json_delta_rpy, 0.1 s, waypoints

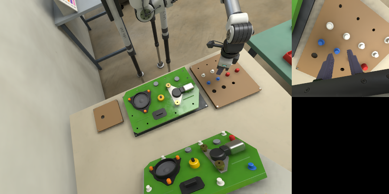R 686 210 68, 0 -1 -100, -69 73 -1, 32. Base. Camera 964 -179 705, -44 -2 -90, 37 91 -20

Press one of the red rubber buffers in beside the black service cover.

{"arm": {"position": {"x": 15.7, "y": 47.6, "z": -17.9}, "rotation": {"roll": 0.3, "pitch": -0.5, "yaw": -0.3}}, "base": {"forward": 0.2, "left": 0.0, "turn_left": 0.0}}
